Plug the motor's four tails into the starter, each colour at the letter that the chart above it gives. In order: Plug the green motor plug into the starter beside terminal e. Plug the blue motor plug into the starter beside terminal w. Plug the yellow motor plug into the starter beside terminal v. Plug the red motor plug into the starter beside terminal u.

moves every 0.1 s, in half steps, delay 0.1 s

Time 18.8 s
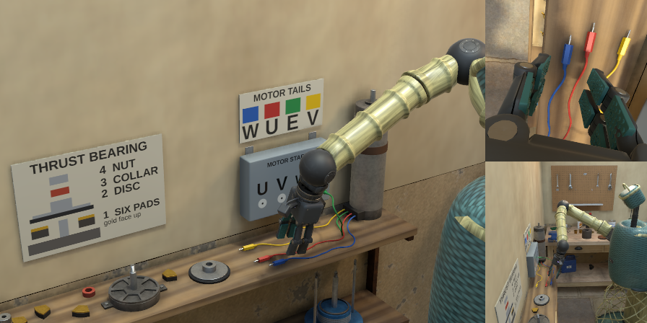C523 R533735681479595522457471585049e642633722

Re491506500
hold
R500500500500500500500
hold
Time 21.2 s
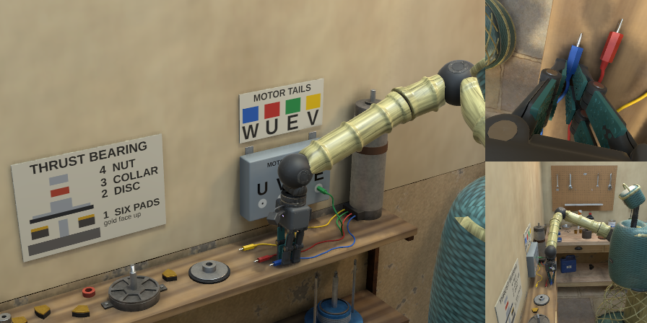C523 R532748686493600497452499587011e642647729

R522442501508532526500e569470504
R528442506509540533500
R528450511509544537500
R531458514509548537500e576476498
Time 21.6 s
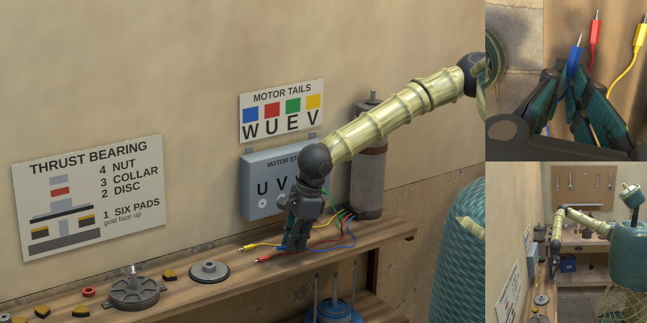C523 R537736687472596507477487596011e659640729

R534464518508550535500e566490500
R534468522505552531500e555496500
R534468527499556522500e541496497
R534470531493560510500e529494498
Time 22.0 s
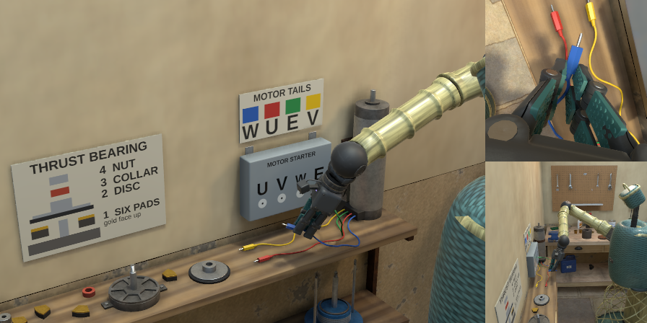C523 R544728691456586525518482597011e672639729

R532474535484558497500
R530476539476554489500
R526478539471552482500
R522482539468550478500e496496498
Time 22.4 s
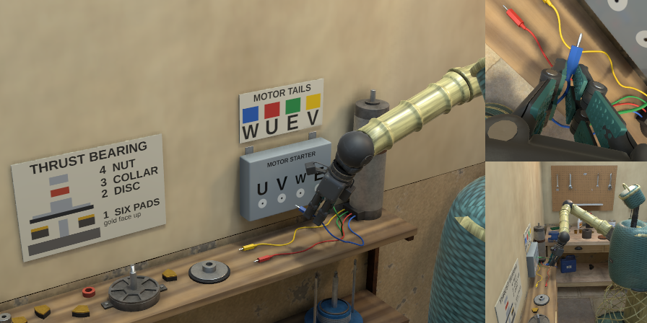C523 R551723699469591529556493583011e675636727

R510486540467546476500e488504503
R504490539466544478500e480508504
R497492534473536483500e479506503
R492496527480526486500e479506503
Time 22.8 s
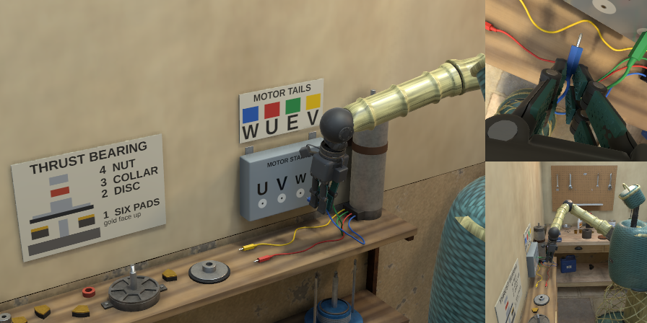C523 R554720708491599512580500560011e672637728

R493498514490514493500
R496498505
hold
R501498498500500500500
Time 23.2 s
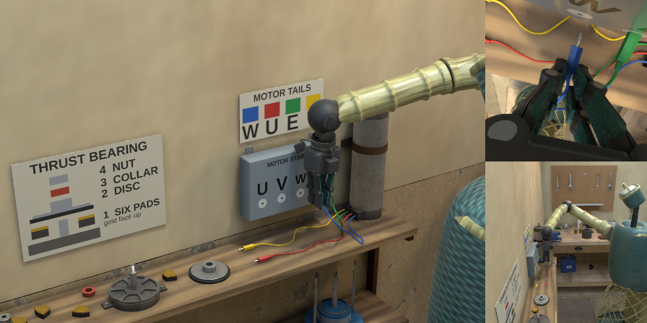C523 R553719711497600506585500553011e671638728

R498500499
R490500502502502501500
R482500505
R481498507
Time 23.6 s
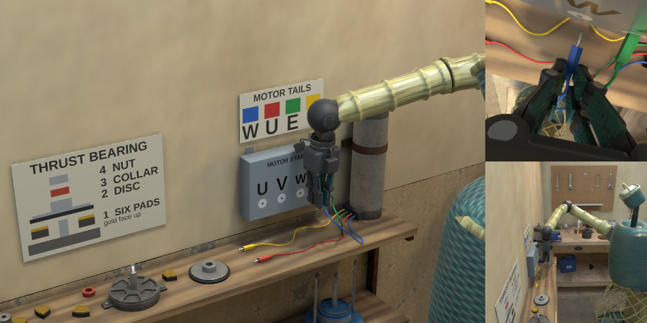C523 R551719711496600506585500552011e669637728

R486498511
R489500515
R491500514
R494500508
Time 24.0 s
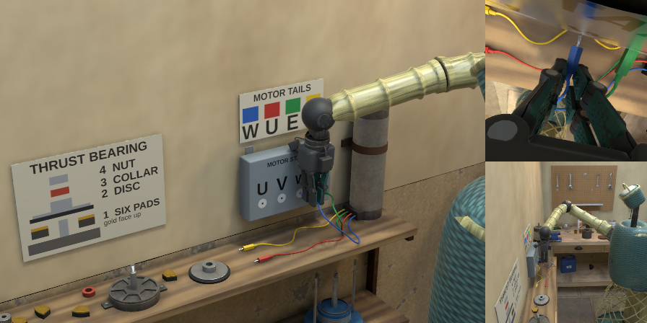C523 R549719713496600506585500552011e667637728

hold
hold
R499500502502500501500
hold
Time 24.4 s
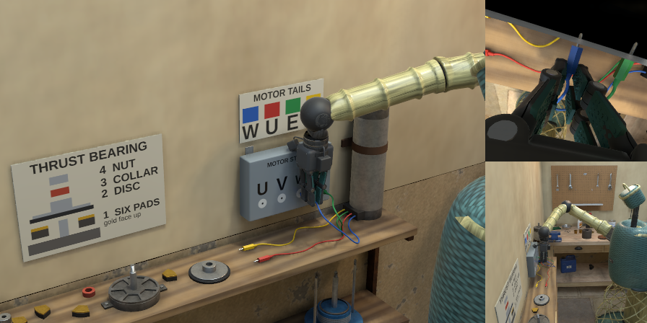C523 R548719714496600506585500552011e667637728

R496498503
R494500508e496508503
R491500515
R489500519
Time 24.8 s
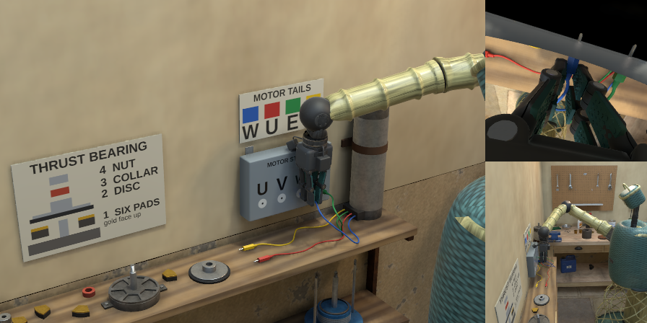C523 R548719715497600506585500552011e666638728

R486500520
hold
hold
hold
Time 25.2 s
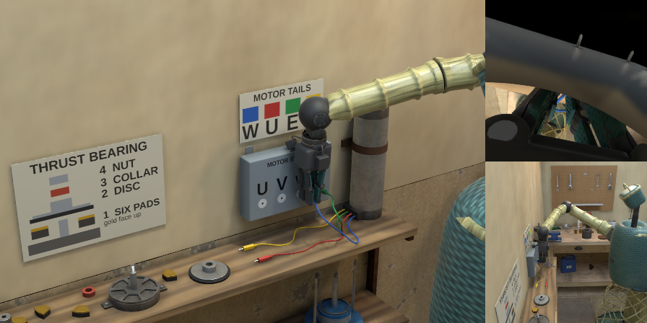C523 R547719716496600506585500552011e666638728

R498500504
R502500496
R503500495
hold
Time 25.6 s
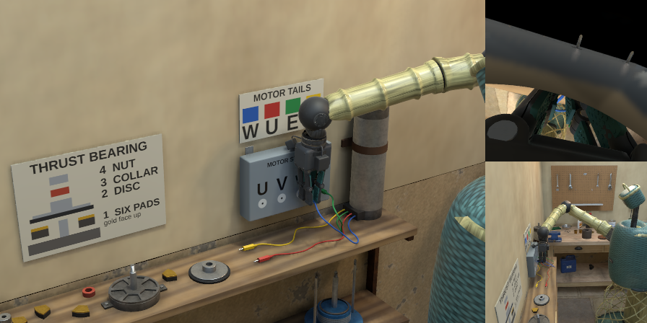C523 R547720716496600507585500552011e666638728

hold
R503500495498500499513
hold
hold
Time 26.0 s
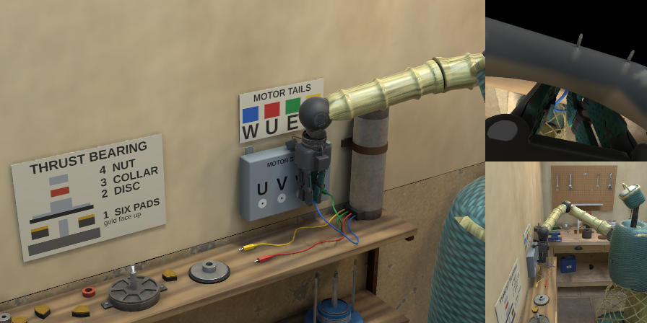C523 R547720715496600507585500552024e666638728

hold
R498490495504496502500
R500476487510488507500e511490496
R493468472516478512497e516486494
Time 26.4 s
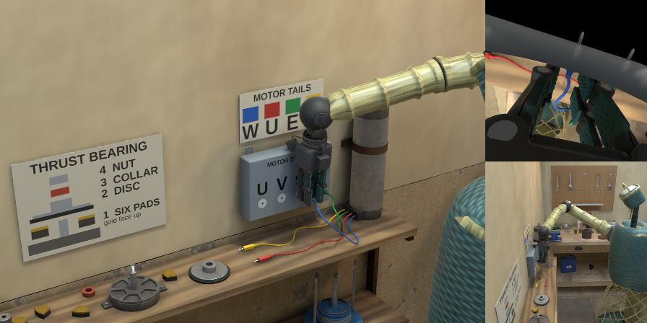C523 R547717714494599510583500555024e667637728

R481470460523466517500e511482492
R467482452530458521495e502482492
R458496447533454524500e492488494
R452508447532452522496e479494497
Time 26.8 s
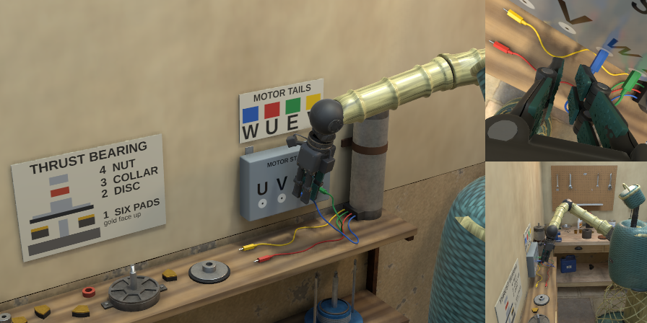C523 R541714704474593525564497577018e668633726

R447516449534450518500e466496497
R441526452534450512496e446494492
R435532454537452502500e422494488
R431536459540454490500
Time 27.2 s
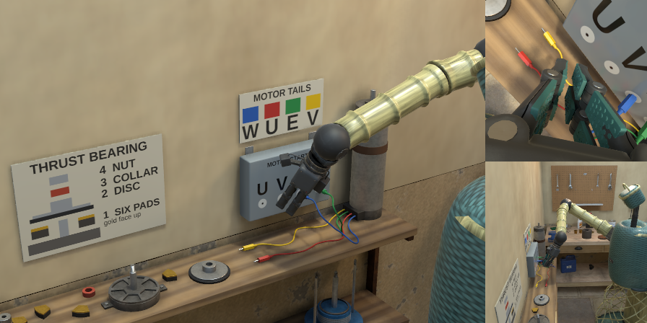C523 R529718694456583535533478592010e656632724

R430542465542458482500
R430546471541462473497
R431548478541468469500e363480443
R435550487542470467495e368490438
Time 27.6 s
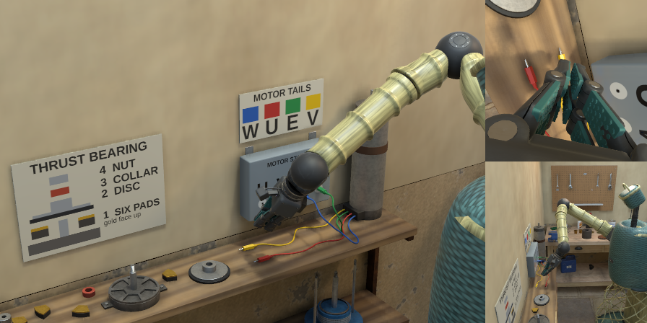C523 R514728688459578548500448585004e628627715

R440552496541472464500e378496436
R449548505537474469500e397502443
R463540513529480476500e426506456
R480528515518488484500e455506474
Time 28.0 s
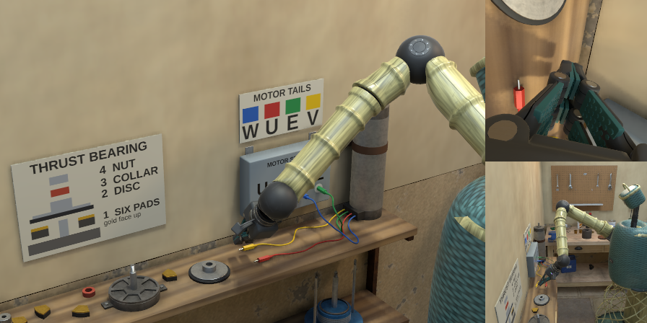C523 R503738689466572561471431566000e606627703

R494512508508494493500
R499500502503498499500
hold
R500500500
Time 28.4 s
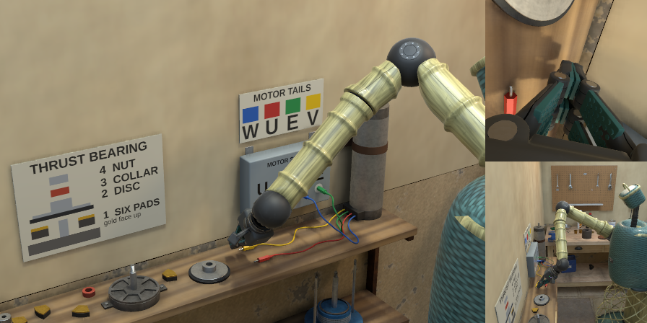C523 R502740690467570563467429562000e604627701

R503502508
R508502521
R512506535
R513516548e522514524
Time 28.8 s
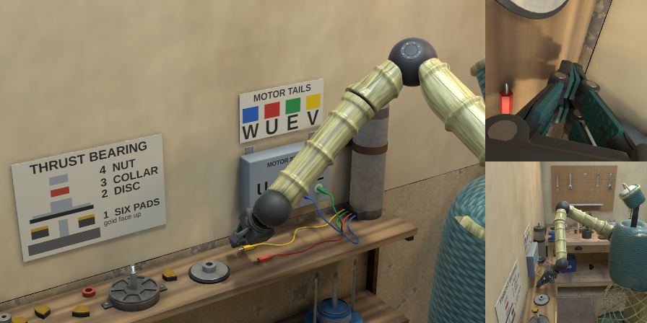C523 R503741694467570563467429562000e606627703

R505524546e516522523
R494530537e501524516
R491526524e492522507
R491518514e493516506
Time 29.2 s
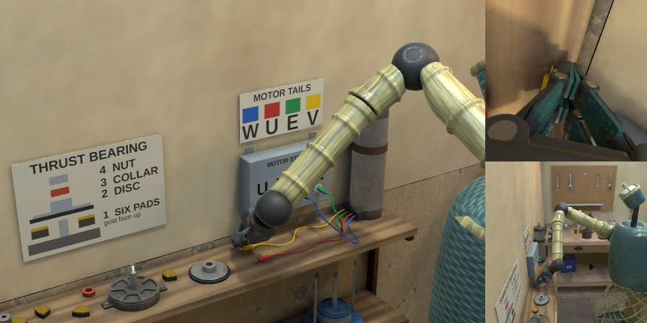C523 R503746702467570563467429562000e607632707

R497510505
R503504495
R510504483
R517504473
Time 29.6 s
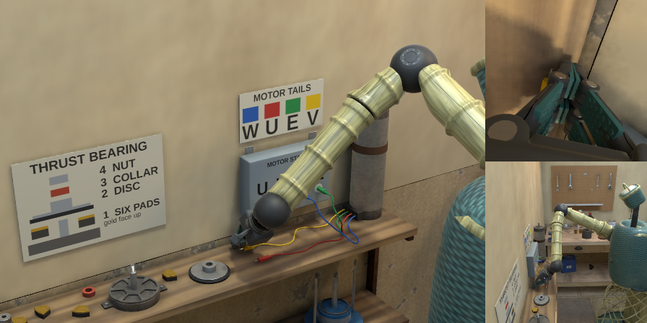C523 R503747702467570563468429562000e607632707

R519506469
R518502471
R515492478496500498500e510494502
R510474487491498496500
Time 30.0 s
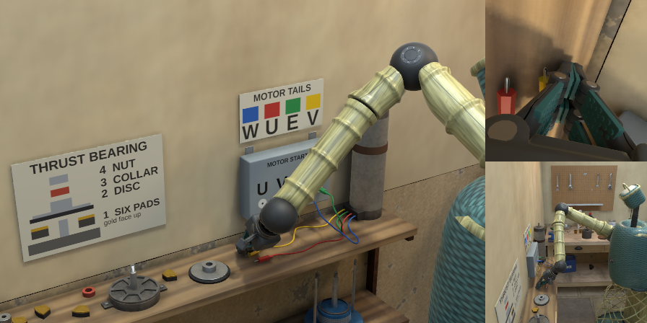C523 R507747696467571562467429563000e607631706

R518464495481492489500
R527466495469488481500e571482531
R532474493461484480540e579496539
R533484496459484479540e575510542
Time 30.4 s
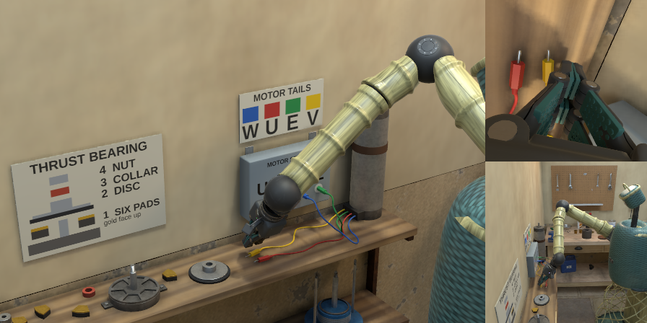C523 R512740695472585544454447572003e620627711

R529490494463484480540e561520540
R523494493470488484526e544524534
R515496496480492491500
R506500496491496496500
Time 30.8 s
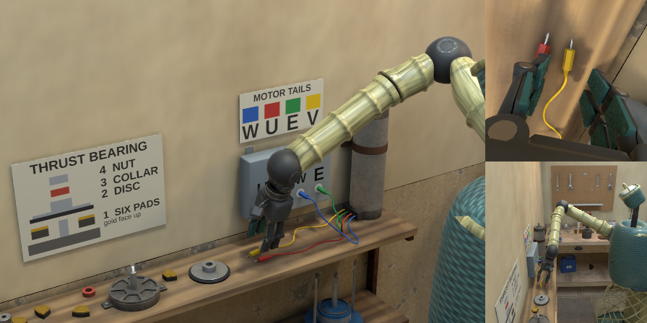C523 R517739694479595523443469576050e630631718

R501500498
hold
hold
R502510510497496496472
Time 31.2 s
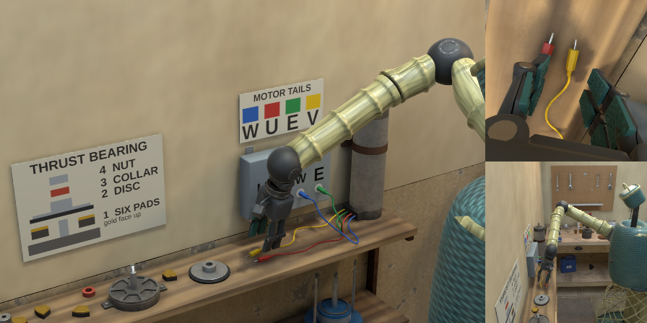C523 R517739694479595522442470576050e631632718

R502522519494490493500
R499530522493488492500
R496530518492488494500
R496526514494490495500
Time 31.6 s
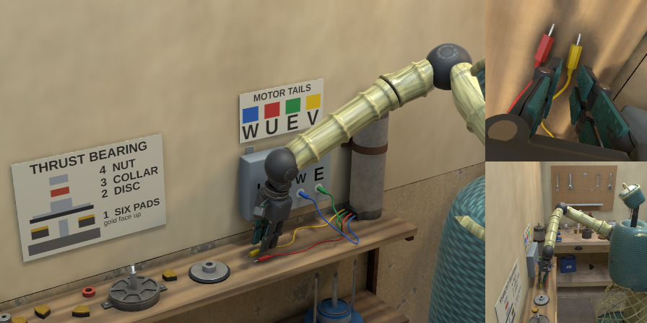C523 R517744698483597515435477573022e631637721

R497522507497492496500e498526510
R496516503498496499500e497520507
R499510502
R499508502
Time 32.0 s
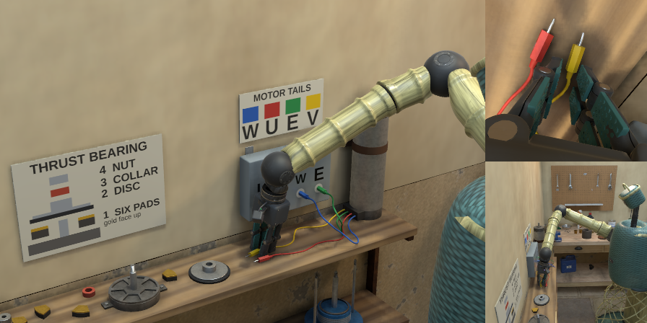C523 R516747699484598513432480571022e630641723

R499508502500500500478
hold
hold
hold
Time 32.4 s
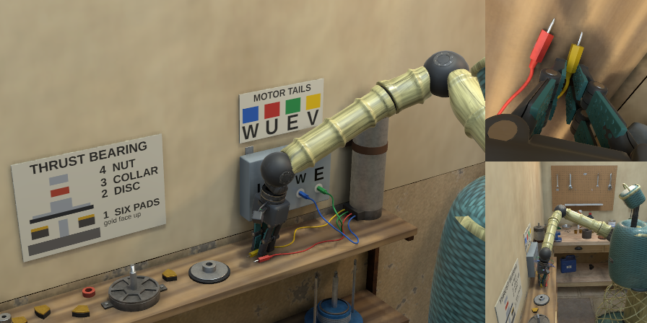C523 R516747699484598512432480571012e630641723

hold
hold
R506482496498510508500
R513460491499520515500
R525444485498532523500e558466503
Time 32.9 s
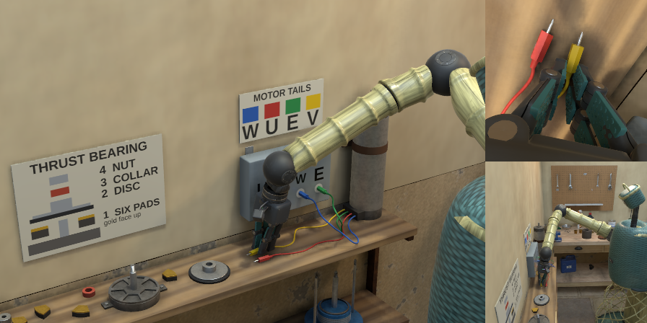C523 R518744698480597513439477575012e634638722

R530442483494542531500
R533452487493546534500
R533460491493548534500e569478504
R533466491491550533500e561490507
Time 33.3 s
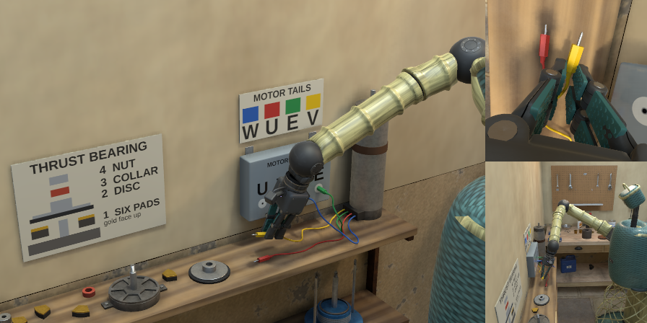C523 R525733695462590519473469591012e649631723

R532468493490552531500e552496507
R533470496489554524500e539498505
R534472498486556516500
R532474502480556504500
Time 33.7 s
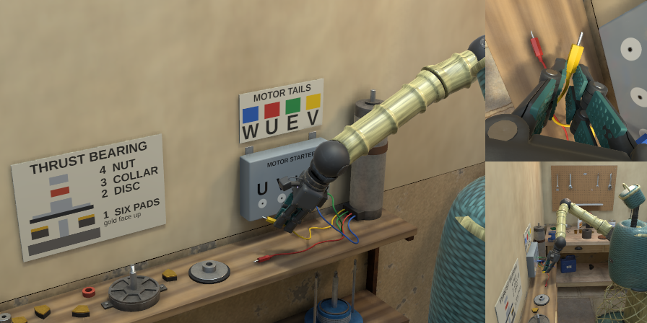C523 R532726694455585528517477596011e658630724

R531478506478556496500
R527480508473554487500e501490494
R524482509471550482500e497496496
R521484512467548480500e494498499
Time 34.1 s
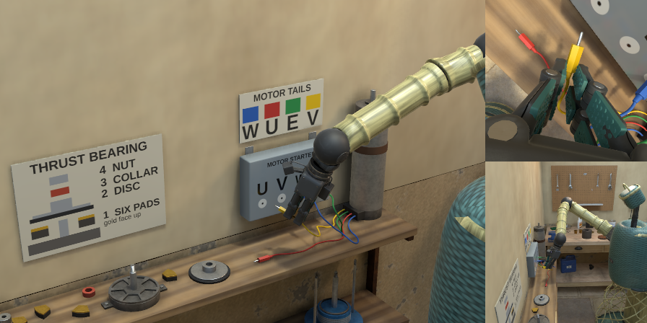C523 R538722696472592526552492585011e660628723

R517486515468548478500e490502502
R509488519468548478500e485508504
R502492523470544479500e480514504
R496494522475536484500e480514504
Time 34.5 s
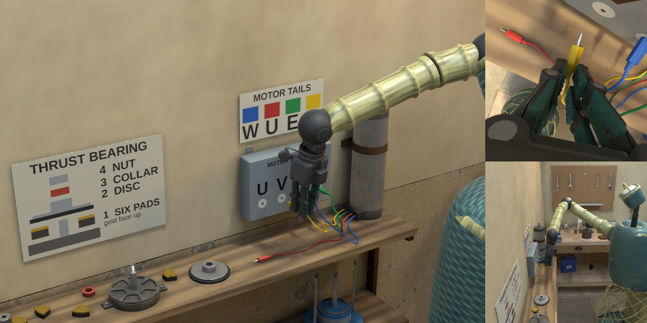C523 R541719700493599509578500563011e657629724

R492496518482528487500e483512503
R493498510490516493500
hold
hold
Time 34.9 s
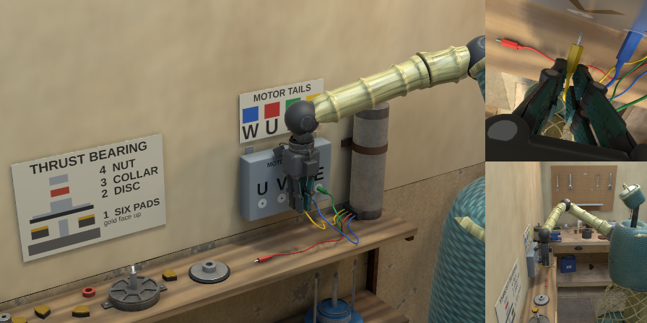C523 R540719703499600500586500552011e655631724

hold
R492500503502500501500
R481502507504500502500
R482502509
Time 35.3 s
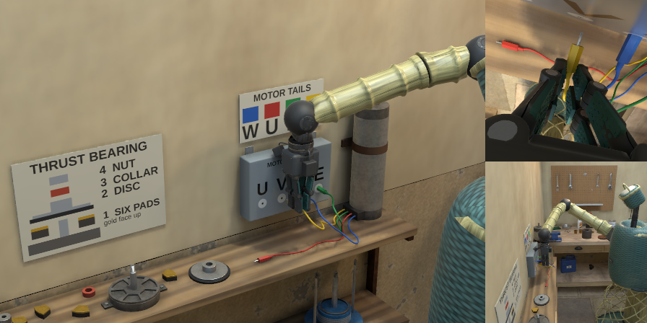C523 R538719703499600502585500552011e653631724

R489502510
R490500513
R490498513
R491498514
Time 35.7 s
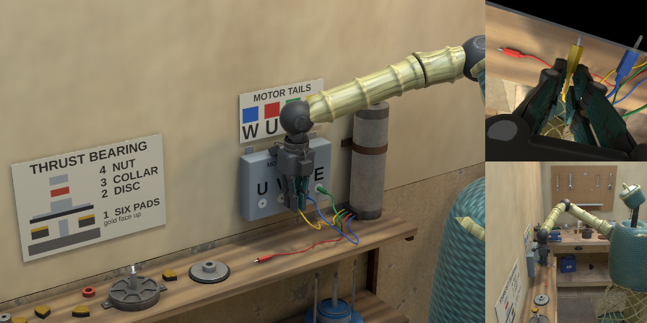C523 R536719706499600502585500552011e651631723

hold
hold
R499500502
hold
R499502502509500504500
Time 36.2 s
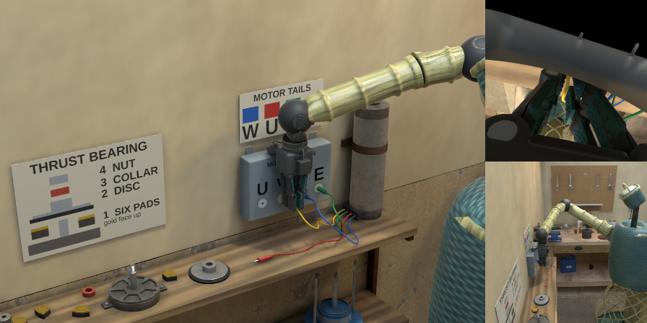C523 R535719706498600502585500552011e651631723

R498502504514500509500e508490497
R496500509510500507500
R492498516504502502500
R489500519
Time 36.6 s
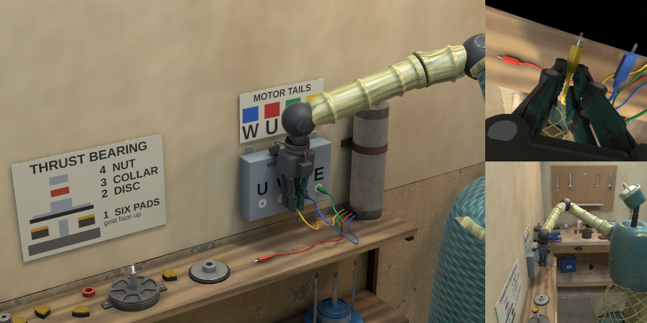C523 R535720706495600507585500553011e652630723

R488500521
R491500520
hold
hold
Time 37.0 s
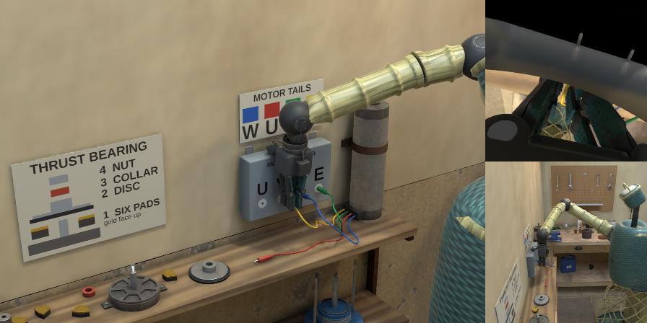C523 R534719708496600507585500552011e651630723

R497500505
R503500499
R504500497
hold
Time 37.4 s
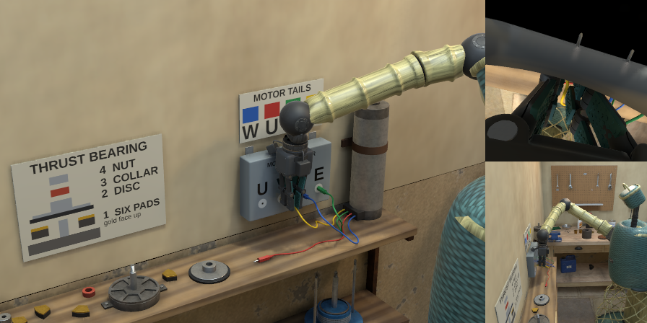C523 R535720708495600508585500552011e652629723

hold
R504498497500500500513
hold
hold
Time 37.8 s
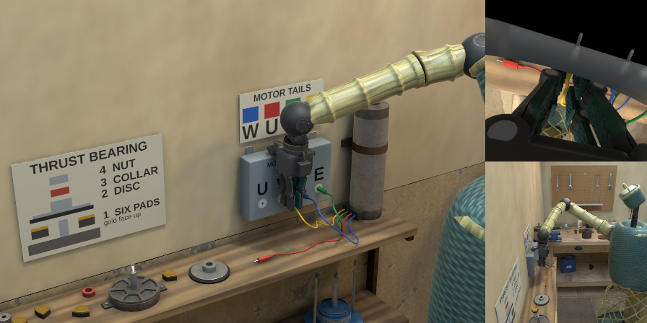C523 R535719707495600508585500552023e652629723

hold
R500492496504496502500e504500500
R503476488509488504500e514490498
R505466476515478511503e523480493
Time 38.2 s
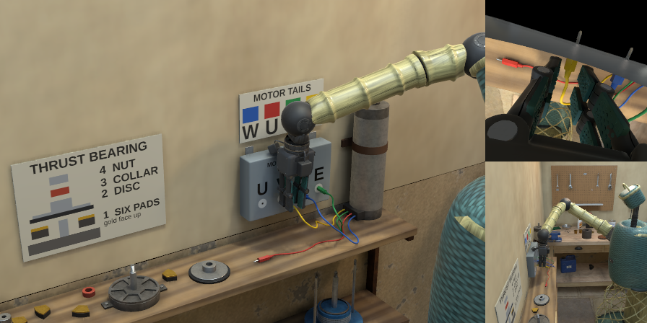C523 R535718707494599510584500554024e653629723

R503466466523466517500e529474489
R499476460528458520506e529478489
R496488461530454521500e526482492
R493498459530452521504e521490497
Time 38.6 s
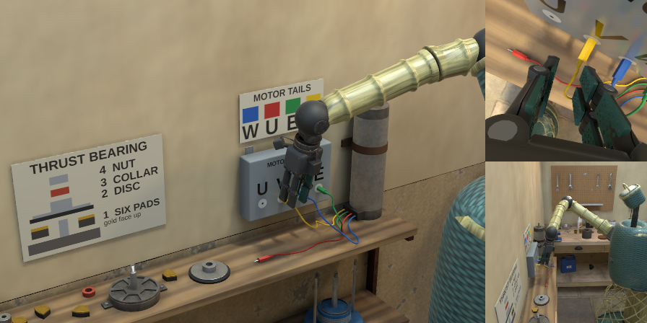C523 R535712700477594523567498574031e659624721

R491506458529450518500e515498501
R488512459527448513504e508504502
R484518464524446505500e496506503
R480526468522446495504e482504500
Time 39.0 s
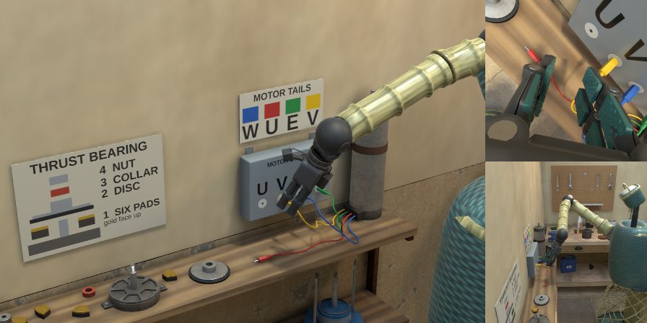C523 R533714691456585530535485592039e661624721

R478532472518446484500e466502497
R475538477515448474504e451498492
R474542485513452467500e437496488
R475548488513454464500e426504488
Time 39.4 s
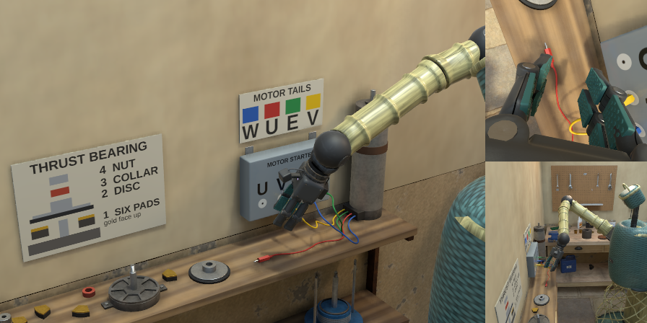C523 R528721686458587524494471595047e650623719

R475550493511456463500e424510488
R479550497509462467503e427516490
R484550501508468473500e440520492
R489536504506478483500e461516495
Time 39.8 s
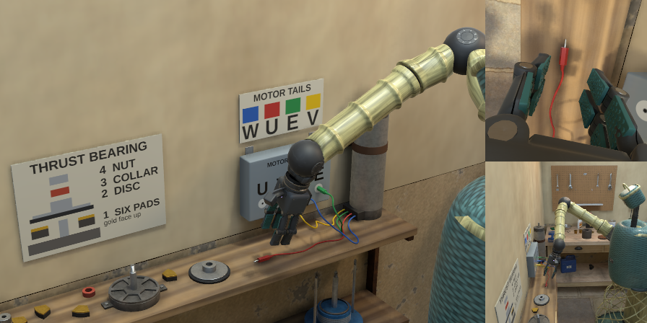C523 R523732685475595521458470586050e635627717

hold
R500500500
hold
hold
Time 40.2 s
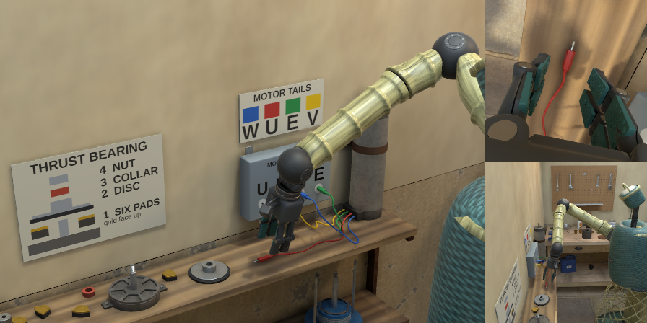C523 R523736685478595521451471582050e633627717

R502514510494500495472
R505528518487500490500
R505538522482500487500
R502540519481500489500e501550527
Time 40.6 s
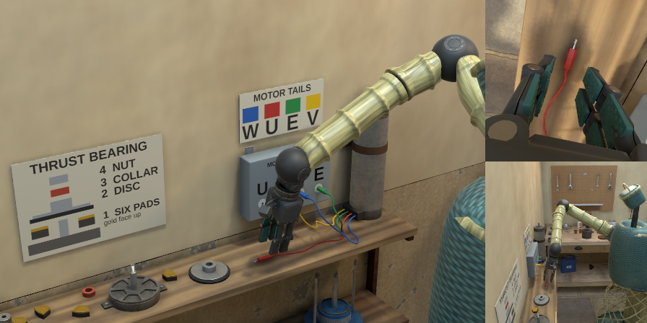C523 R523740687483597515450478584022e633633720

R499536511485502491500e496548522
R497532505490502493500
R497522501
R498512499498500499500
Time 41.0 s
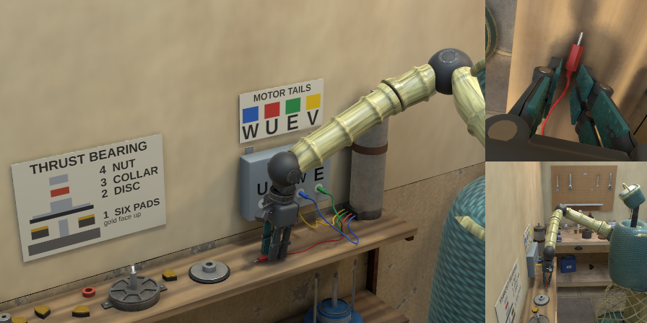C523 R523747690490599505449490586022e632640723

R498506499500500500478
hold
hold
hold
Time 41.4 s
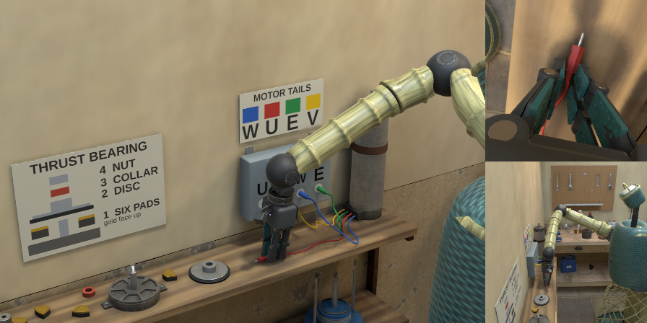C523 R523748690490599505449491586011e632640723

hold
hold
R504480497500508509500
R508456493500520518500
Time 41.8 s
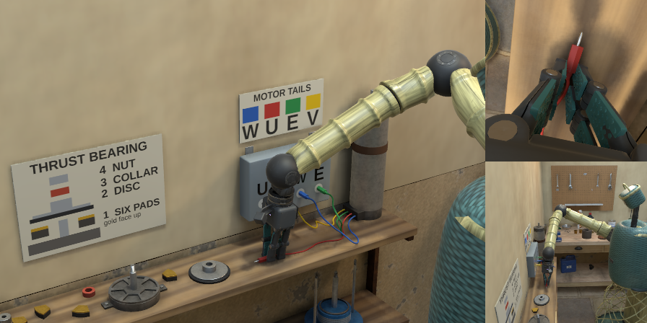C523 R523746690488599505452490587011e633639723

R513440486501532527500e556460498
R515440487500540533500e563462498
R512450488500544538500e561464498
R511458492500548538500e551468495
